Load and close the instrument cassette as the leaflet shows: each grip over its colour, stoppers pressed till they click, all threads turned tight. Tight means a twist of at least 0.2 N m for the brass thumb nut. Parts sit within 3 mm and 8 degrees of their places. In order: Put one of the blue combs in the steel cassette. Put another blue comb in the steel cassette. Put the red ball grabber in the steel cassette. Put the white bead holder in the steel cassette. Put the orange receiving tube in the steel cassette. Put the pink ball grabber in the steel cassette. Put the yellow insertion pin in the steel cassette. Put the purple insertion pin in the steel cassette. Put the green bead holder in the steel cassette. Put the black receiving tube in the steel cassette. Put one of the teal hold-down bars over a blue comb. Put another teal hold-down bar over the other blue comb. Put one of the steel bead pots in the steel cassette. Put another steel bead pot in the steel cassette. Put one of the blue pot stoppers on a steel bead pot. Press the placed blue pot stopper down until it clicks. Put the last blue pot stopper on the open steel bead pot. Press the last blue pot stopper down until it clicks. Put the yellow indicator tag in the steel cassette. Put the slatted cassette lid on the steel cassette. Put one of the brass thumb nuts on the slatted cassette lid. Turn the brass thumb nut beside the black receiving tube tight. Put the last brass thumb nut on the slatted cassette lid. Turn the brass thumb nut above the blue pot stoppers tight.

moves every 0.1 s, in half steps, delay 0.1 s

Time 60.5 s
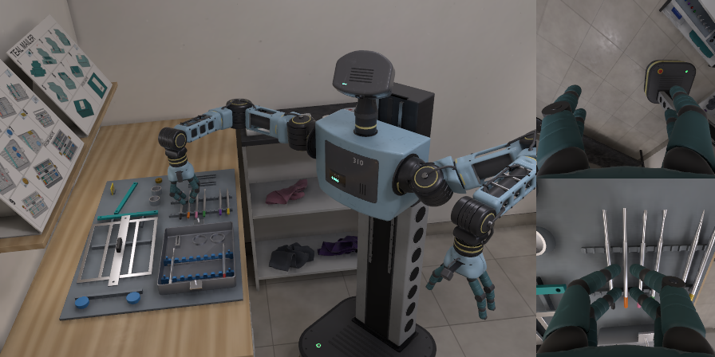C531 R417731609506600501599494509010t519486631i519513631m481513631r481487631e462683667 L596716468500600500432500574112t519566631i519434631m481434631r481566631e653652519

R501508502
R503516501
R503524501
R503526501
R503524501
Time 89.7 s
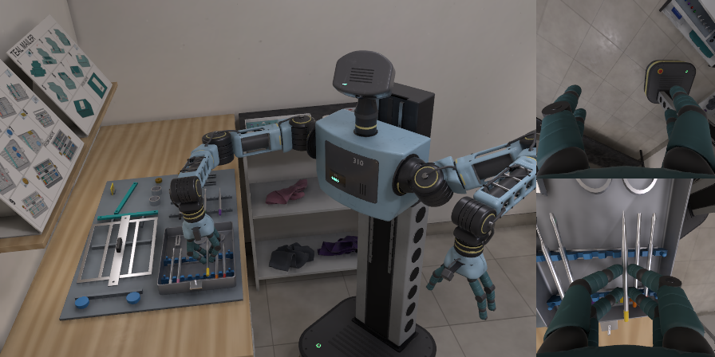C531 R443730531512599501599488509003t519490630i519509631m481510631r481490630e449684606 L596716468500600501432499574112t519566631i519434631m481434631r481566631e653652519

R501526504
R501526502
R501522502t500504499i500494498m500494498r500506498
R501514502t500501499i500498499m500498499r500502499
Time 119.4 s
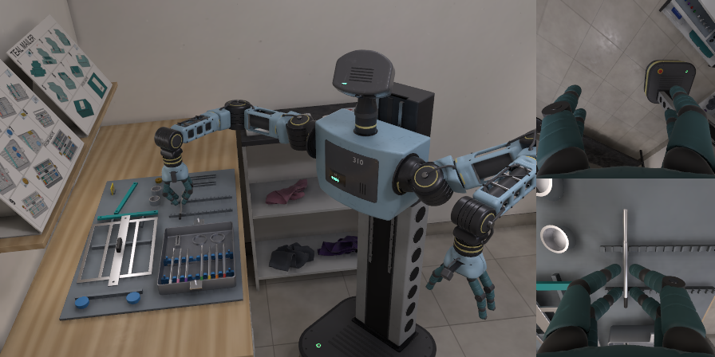C531 R411731609500600500600500510009t519487631i519512631m481513631r481487631e461684666 L596716468500600500432500574112t519566631i519434631m481434631r481566631e653652519

hold
hold
hold
R502498499
hold
hold
R503498501
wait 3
R502508499
R500516500
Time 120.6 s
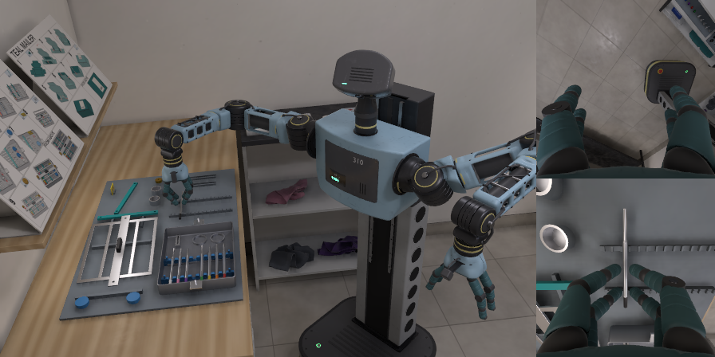C531 R411731608500600500600500510009t519487631i519512631m481513631r481487631e461684666 L596716468500600500432500574112t519566631i519434631m481434631r481566631e653652519

R500522500
R500524500
R502524499
R503522501
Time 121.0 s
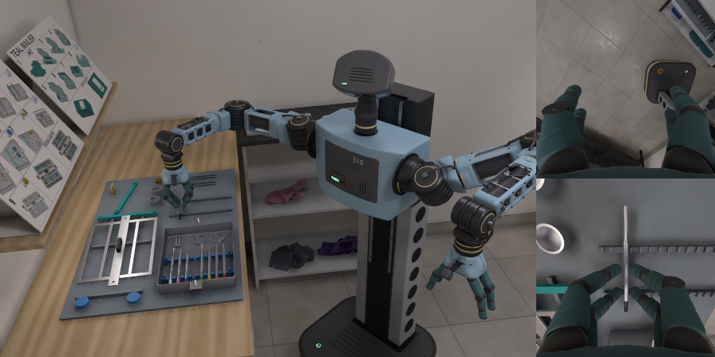C531 R411734608500600500600500510009t519487631i519512631m481513631r481487631e461684666 L596716468500600500432500574112t519566631i519434631m481434631r481566631e653652519

R503516501
hold
hold
Rt500505500i500496501m500495500r500504501
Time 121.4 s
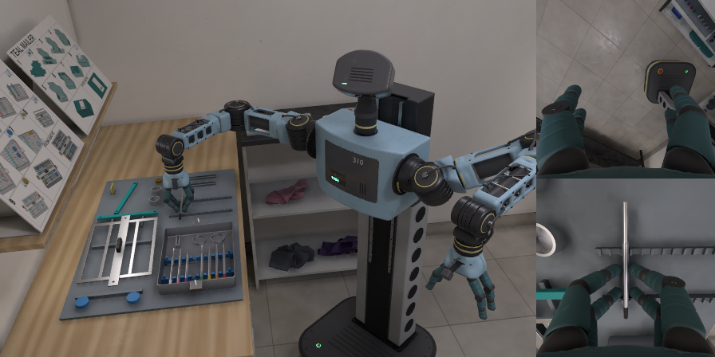C531 R411737608500600500600500510009t519487631i519512631m481513631r481487631e461685666 L596716468500600500432500574112t519566631i519434631m481434631r481566631e653652519

hold
Rt500506500i500495500m500495500r500505500
Rt500502499i500497499m500497499r500503499
Rt500505497i500492496m500492496r500508496
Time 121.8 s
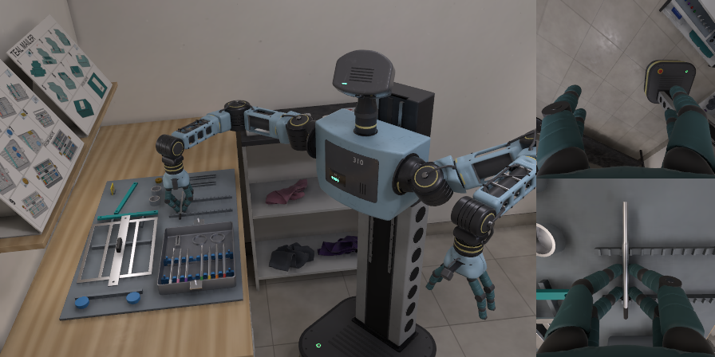C531 R411737608500600500600500510004t519490632i519511632m481511632r481489632e461684666 L596716468500600500432500574112t519566631i519434631m481434631r481566631e653652519

Rt500508496i500487494m500487494r500512494
R501496502i500486493m500486493r500513493
R501484502t500508496m500487494
R502468496i500487494r500512494
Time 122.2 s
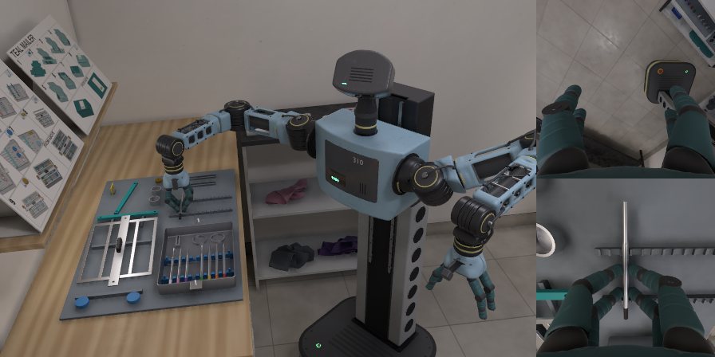C531 R411737608500600500600500510003t519490631i519510631m481509631r481490631e461684666 L596716468500600500432500574112t519566631i519434631m481434631r481566631e653652519

R508452470
R518444439
R529450402e464496445 Le501500502
R536464377
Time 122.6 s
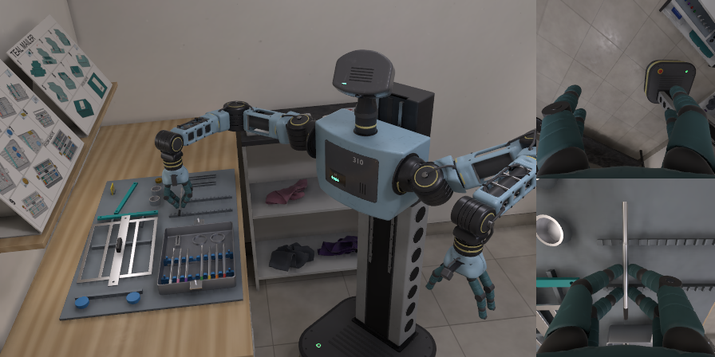C531 R412730603500600500600500510002t519490631i519509631m481509631r481490631e458684661 L596716469500600500432500574112t519566631i519434631m481434631r481566631e653652519

R541478362
R542486357
R542492357498500501500
R543494355
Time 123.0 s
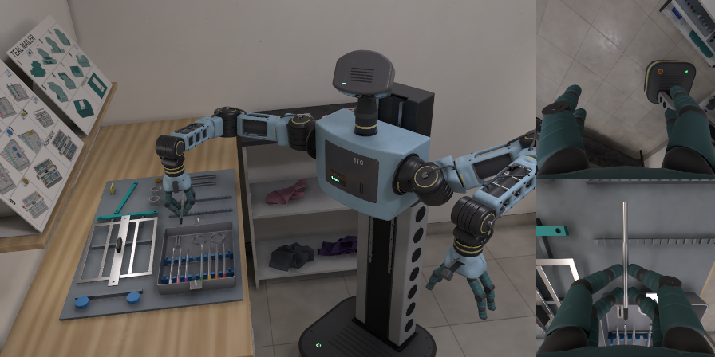C531 R418726581500600501600500510002t519490631i519509631m481509631r481490631e450684646 L596716468500600500432500574112t519566631i519434631m481434631r481566631e653652519

R542494354
R542494354
R542496354e489494372
R542498357e498492367
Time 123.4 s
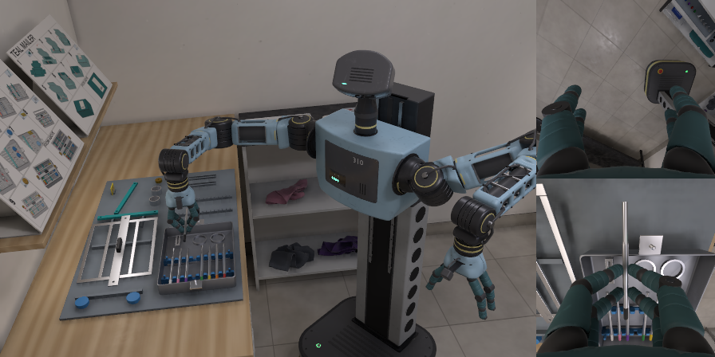C531 R425725558500600500600500510002t519490631i519509631m481509631r481490631e447685627 L596716468500600500432500574112t519566631i519434631m481434631r481566631e653652519

R541502359e509492369
R538506369e517496374
R530516396e519500401
R521522429
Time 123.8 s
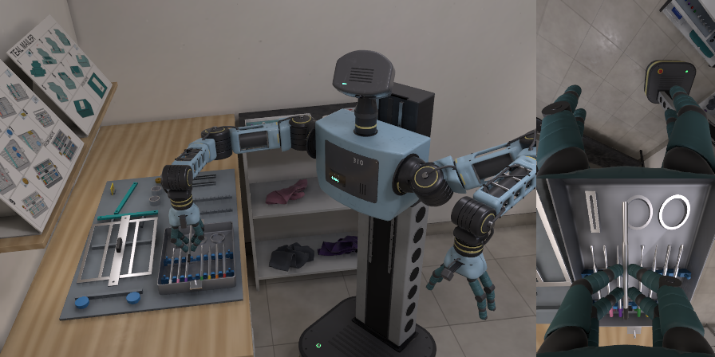C531 R430726538500600501600500510002t519491631i519509631m481509631r481490631e448684611 L596716468500600500432500574112t519566631i519434631m481434631r481566631e653652519

R511518463498502501500
hold
hold
hold
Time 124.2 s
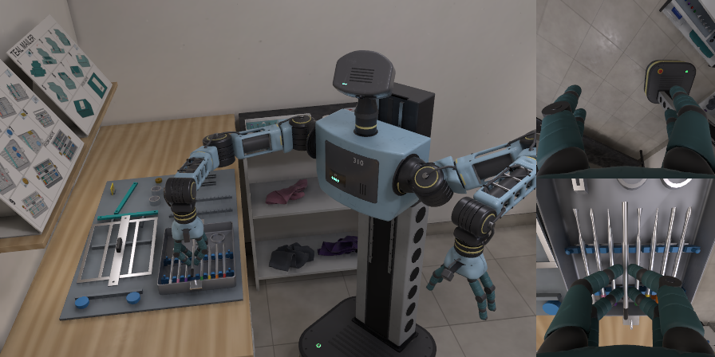C531 R433729528500600500600500509002t519491631i519509631m481509631r481490631e450684602 L596716468500600500432499574112t519566631i519434631m481434631r481566631e653652519

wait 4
R498500504
hold
hold
R501498504
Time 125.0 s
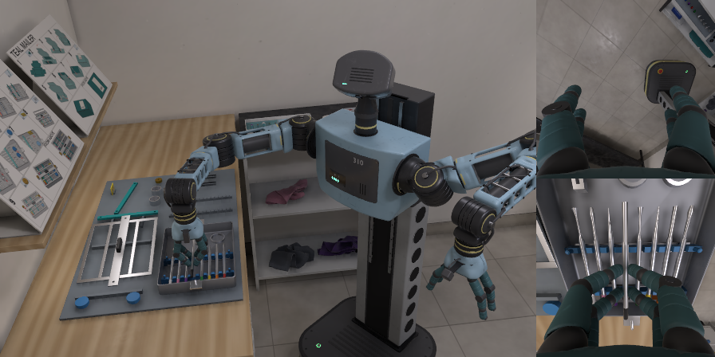C531 R433729528500600500600500509002t519491631i519509631m481509631r481490631e450684602 L596716468500600501432499574112t519566631i519434631m481434631r481566631e653652519

hold
hold
R501510502
R499524503
R501532504
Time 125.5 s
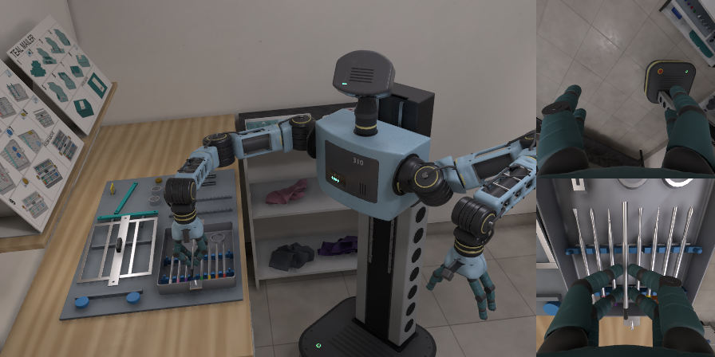C531 R433729528500600500600500509002t519491631i519509631m481509631r481490631e450685603 L596716468500600501432499574112t519566631i519434631m481434631r481566631e653652519

R501532504t500506498i500490495m500490495r500509496
R502522503t500502500i500497499m500497499r500503499
Rt500499500i500501500m500501500r500499500
Rt500497500i500503500m500503500r500497500
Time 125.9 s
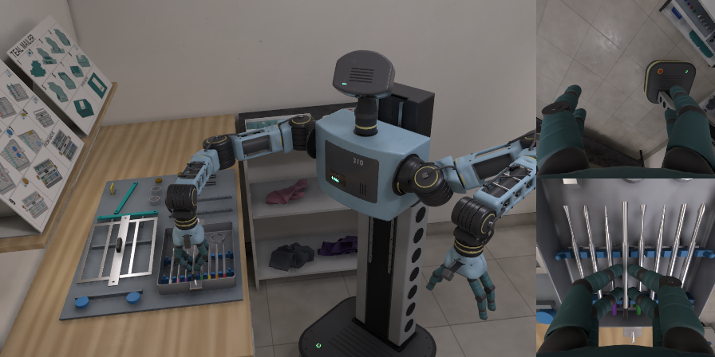C531 R433734529500600500600500509003t519490631i519510631m481510631r481490631e450687603 L596716468500600501432499574112t519566631i519434631m481434631r481566631e653652519

R499500503
hold
hold
Rt500499500
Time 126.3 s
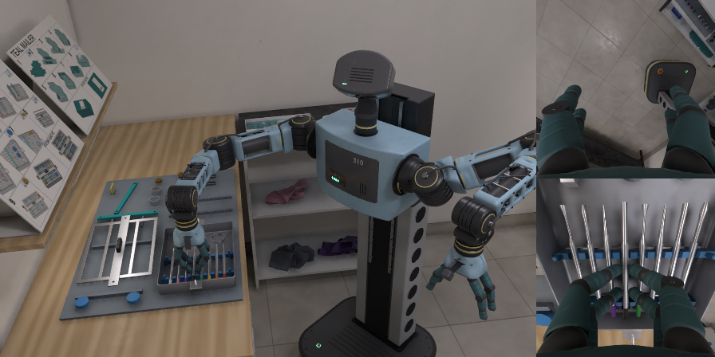C531 R433735529500600500600500509007t519488631i519511631m481511631r481488631e450687603 L596716468500600501432499574112t519566631i519434631m481434631r481566631e653652519

hold
Ri500502501m500502501
hold
Rr500498501
Rt500498500
R501494502i500502500m500502500
R501484502r500497500
R501466502i500503500
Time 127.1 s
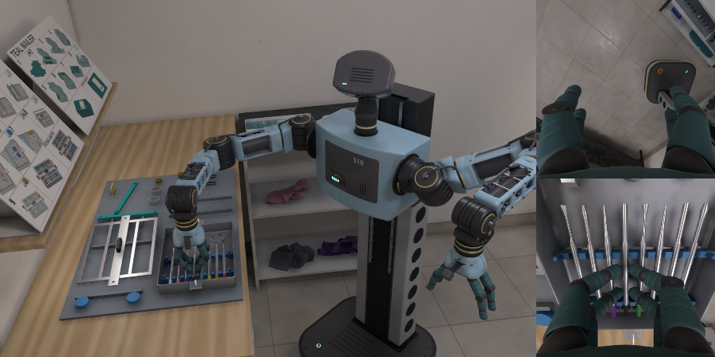C531 R433734529500600500600500509009t519487630i519512631m481512631r481488631e450687603 L596716468500600501432499574112t519566631i519434631m481434631r481566631e653652519

R499446503t500500501i500501500r500499500
R501436502
R501442502r500501500
R501458502
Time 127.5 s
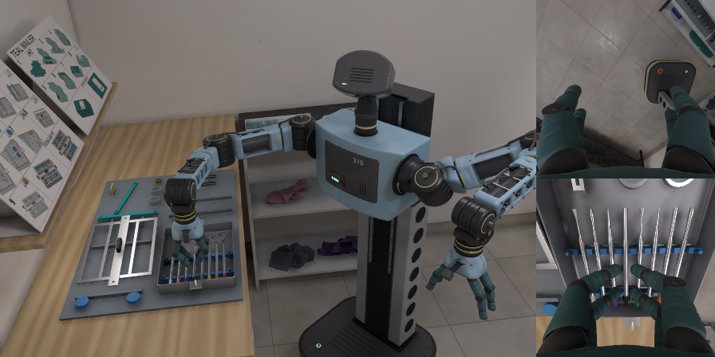C531 R432726529500600500600500509011t519486631i519514631m481514631r481486631e450683602 L596716468500600501432499574112t519566631i519434631m481434631r481566631e653652519

R499476503
R499488503
hold
hold
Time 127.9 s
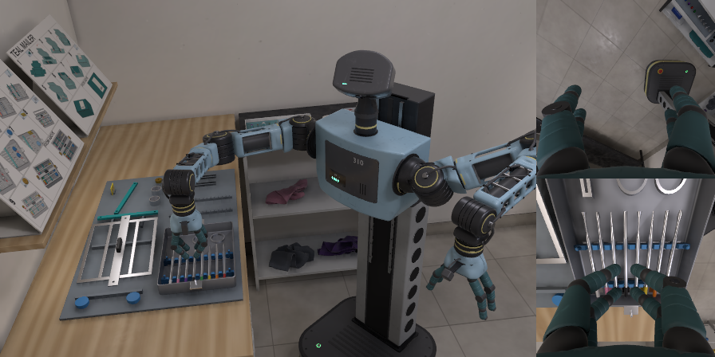C531 R432722529500600500600500509011t519487631i519514631m481514631r481487631e450682602 L596716468500600501432499574112t519566631i519434631m481434631r481566631e653652519

hold
Rt500497501i500502501m500502501r500497501
Rt500485504i500515504m500515504r500485504
Rt500466504i500533504m500534504r500466504
Rt500457499i500545500m500545500r500455500
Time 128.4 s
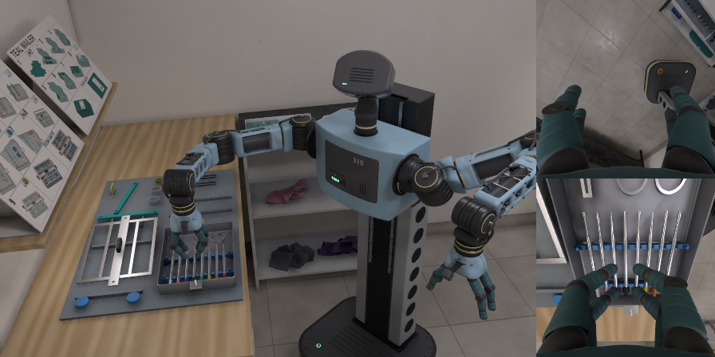C531 R433722529500600500600500509027t519478634i519521634m481521634r481479633e450682602 L596716468500600501432499574112t519566631i519434631m481434631r481566631e653652519

Rt500463496i500539497m500539497r500461497
Ri500525495m500525495
Rr500488497
hold
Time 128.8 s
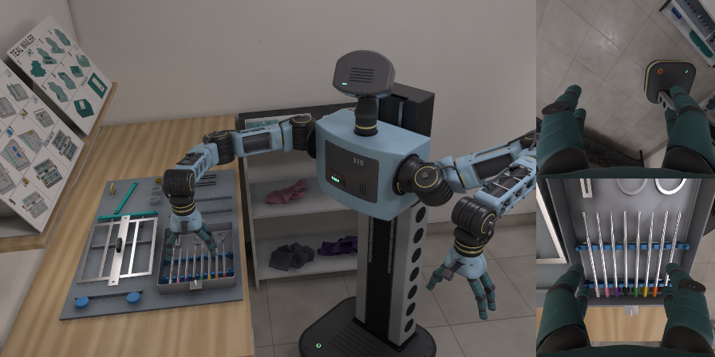C531 R433722529500600500600500509111t519435632i519563632m481563632r481437632e450682602 L596716468500600501432499574112t519566631i519434631m481434631r481566631e653652519

hold
B504499500
B514494501
B528489502
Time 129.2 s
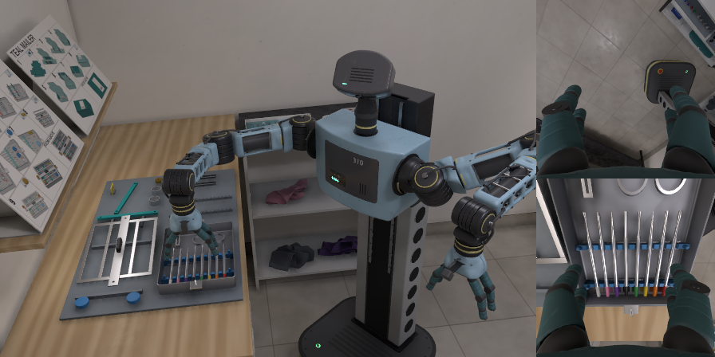C531 R432722528499600500600501509111t519434631i519566631m481566631r481434631e450682602 L596716468499600500432499574112t519566631i519434631m481434631r481566631e653652519

B539485502
B542484502
B536486502
B523491501
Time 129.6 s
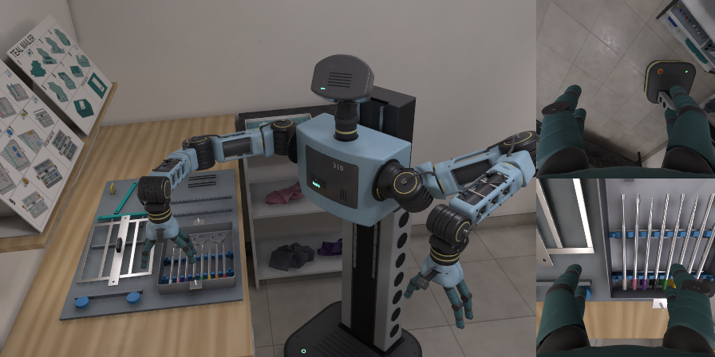C531 R415723521500600500600500510111t519434631i519566631m481566631r481434631e436682595 L580716462500600501432500573112t519566631i519434631m481434631r481566631e639652513

hold
hold
hold
hold
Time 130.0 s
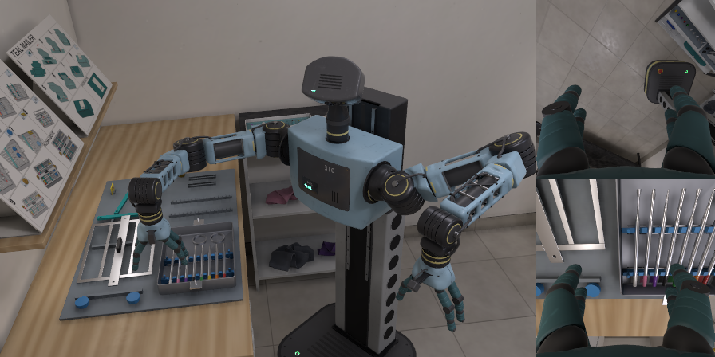C531 R414721520499600500600501510111t519434631i519566631m481566631r481434631e430682593 L578716461499600500432499573112t519566631i519434631m481434631r481566631e634652512

hold
hold
hold
hold
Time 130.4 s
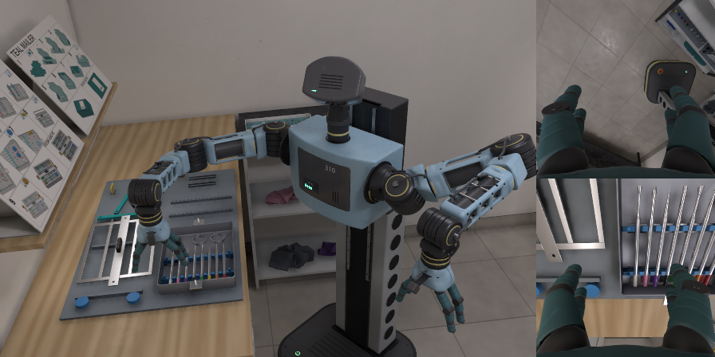C531 R413722519500600500600500510111t519434631i519566631m481566631r481434631e430682593 L577716460500600501432499573112t519566631i519434631m481434631r481566631e634652512

hold
hold
hold
R495500511500508500500t500509499i500490500m500490500r500509499
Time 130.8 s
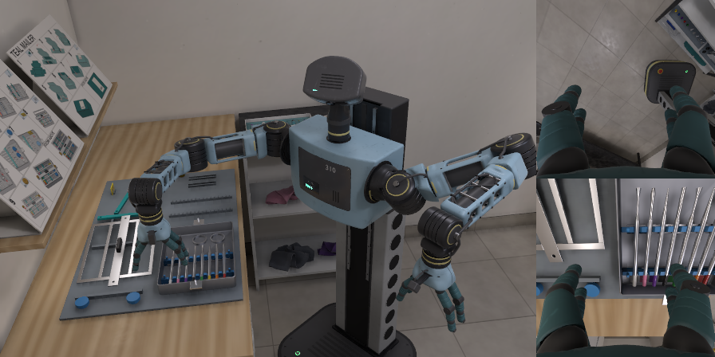C531 R413722520500600500600500510111t519434631i519566631m481566631r481434631e430682593 L577716460500600501432499573112t519566631i519434631m481434631r481566631e634652512

R490500524500520500500t500512499i500487500m500487500r500512499
R480502541500536500500t500511500i500488500m500488500r500511500
R473504555500548500500t500512500i500489500m500489500r500511500
R463506569500562500500t500512497i500488499m500488499r500512499
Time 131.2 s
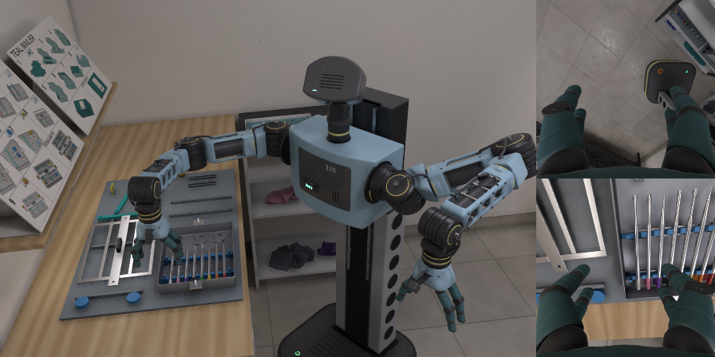C531 R410723524500600500600500494088t519448631i519553631m481553631r481447631e428683597 L577716460500600501432499573112t519566631i519434631m481434631r481566631e634652512

R458506580500572500500t500511494i500488494m500488495r500512496
R454508588500582500500t500515485i500488488m500488488r500512489
R453510594500586500500t500515484i500484483m500484483r500517483
R450510596500588500500t500512486i500486485m500486485r500514484
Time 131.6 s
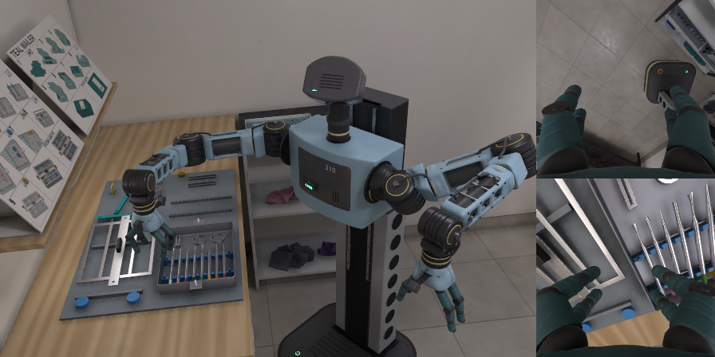C531 R403724537499600500589500454053t519467618i519536621m481537622r481463622e426685609 L577716461500600501432499573112t519566631i519434631m481434631r481566631e634652512

R450508596500588500500t500508491i500489489m500489489r500511488e497502573
R450508596502588499500t500508496i500491493m500492493r500508493e501496572
R450508596500588500500t500503498i500492496m500492496r500508496e505498570
R451508595500588500500t500503499i500498498r500504498
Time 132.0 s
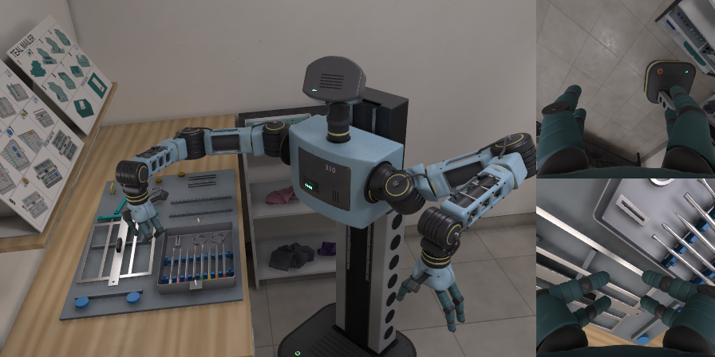C531 R395725552500600500556500417030t519477610i519523610m481524610r481476610e426685621 L577716461500600501432499573112t519566631i519434631m481434631r481566631e634652512

R451510595500590500500t500503500i500496499m500498499
R450508596500590500500t500502499m500498498r500502498
R450508596500590500500t500503498i500494497m500496497r500505497
R450510596500588500500t500501499i500499499m500498499r500502499
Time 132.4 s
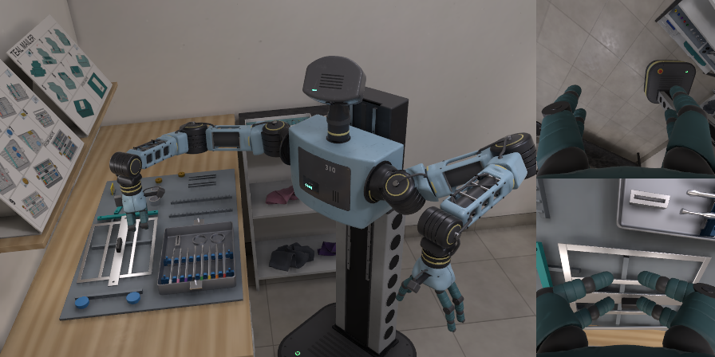C531 R387727567500600500510500401023t519480608i519520609m481520608r481479608e428686631 L577716461500600501432499573112t519566631i519434631m481434631r481566631e634652511

R451508595500588500500t500502499i500497498m500496499r500504499
R451508595500588500500t500500501i500500501m500500501r500500501
R452508596502588499500i500501501m500501501
R451510597502588499500
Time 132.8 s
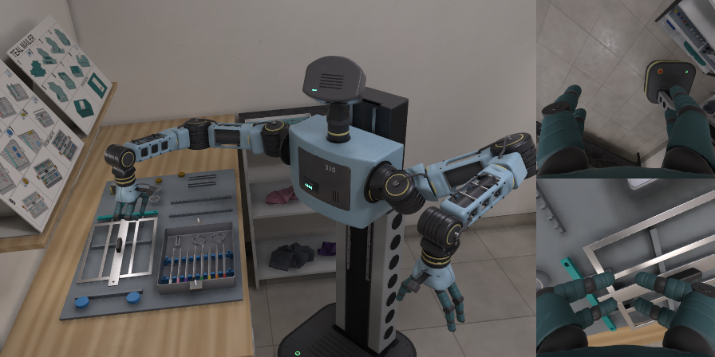C531 R380728580500600499468500405021t519481608i519518608m481518608r481482608e429686636 L577716461500600500432499573112t519566631i519434631m481434631r481566631e634652511

R450508596500590500500r500499501
R451508595501590502500
R451508595501588502500
R451510595501588502500e504492517
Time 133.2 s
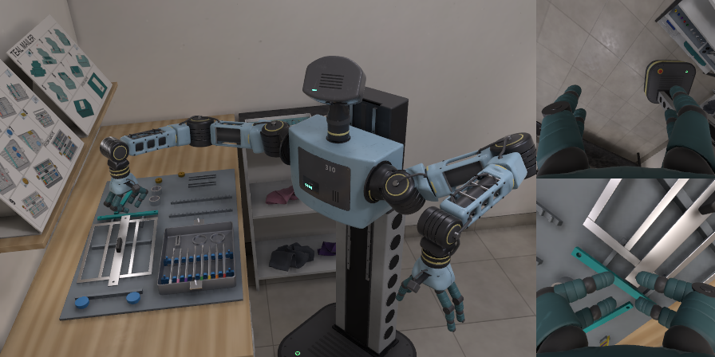C531 R371730597501600500423500437022t519480609i519519609m481519609r481481609e432686642 L577716461500600500432499573112t519566631i519434631m481434631r481566631e634652511

R451510595501588502500
R453512591501586502500
R456516587501582502500
R460520579501574502500
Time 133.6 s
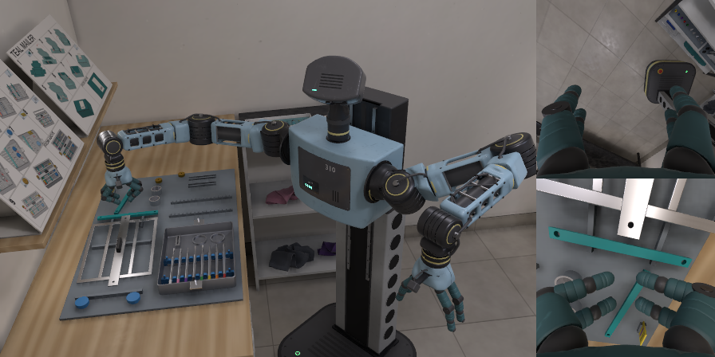C531 R363732612501600500402500479022t519480609i519519609m481519609r481481609e432685643 L577716461500600500432500573112t519566631i519434631m481434631r481566631e634652511

R465524568501562502500
R477526550501546502500
R486524532501530502500
R493516517
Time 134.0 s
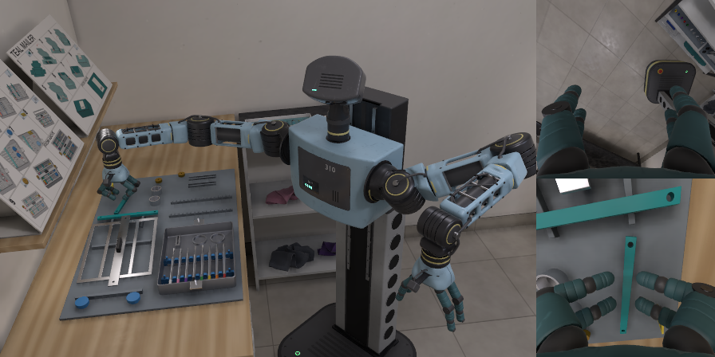C531 R358736620500600500400500507022t519480609i519519609m481519609r481481609e431686642 L577716461500600500432500573112t519566631i519434631m481434631r481566631e634652511

hold
R499502503
R501500502500502500500
hold
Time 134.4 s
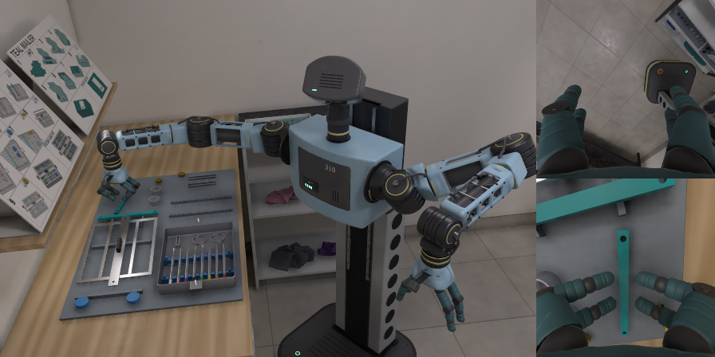C531 R357738622500600500401500512022t519480609i519519609m481519609r481481609e431687641 L577716461500600500432500573112t519566631i519434631m481434631r481566631e634652511

hold
hold
R504506499
R506514498
R506522498
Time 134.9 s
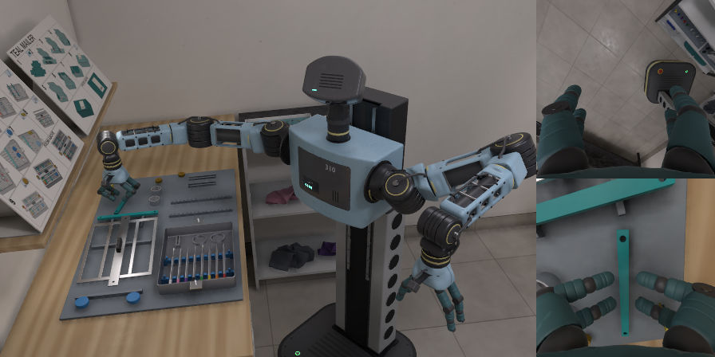C531 R357739622500600500401500513022t519480609i519519609m481519609r481481609e431687642 L577716461500600500432500573112t519566631i519434631m481434631r481566631e634652511

R504526499
R503524501
R502522499t500505500i500495500m500495500r500505500
R503514501
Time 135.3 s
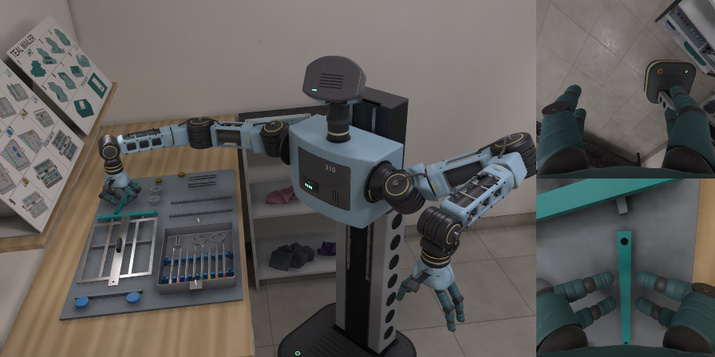C531 R358743622500600500401500513021t519481609i519519609m481519609r481481609e432688642 L577716461500600500432500573112t519566631i519434631m481434631r481566631e634652511

Rt500505500r500505500
Rt500505500i500495500m500495500r500505500
R501500502t500505500i500495500m500496500r500505500
Rt500499500i500500501m500500501r500503500
